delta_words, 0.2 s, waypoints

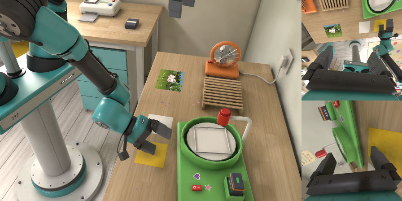R 35 632 517, 87 47 -17, -46 88 9, 94. L 100 287 764, 0 100 0, -49 0 -87, 94. Camera 706, 1 66 75, 100 -1 0

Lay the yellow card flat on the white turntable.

R down 16 near 1 tipaway 0 L right 0
